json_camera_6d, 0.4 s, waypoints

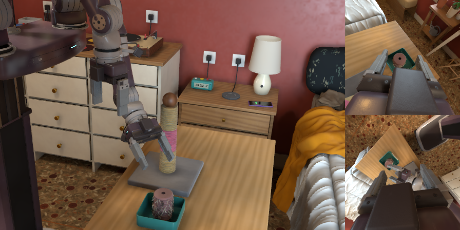R -167 -28 1085, -3 91 41, -73 -30 61, 94. L -43 128 1166, 44 81 -38, -82 21 -53, 78. Base. Camera 776, 4 -91 -41
{"right": {"position": [-0.167, -0.028, 1.085], "rotation": [-0.682, 0.283, -0.675, -0.731, -0.302, 0.612], "gripper": 0.094}, "left": {"position": [-0.043, 0.128, 1.166], "rotation": [0.352, -0.544, -0.762, -0.825, 0.206, -0.527], "gripper": 0.078}, "base": [0.000, 0.000, 0.000]}

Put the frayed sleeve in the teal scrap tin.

{"done": true}
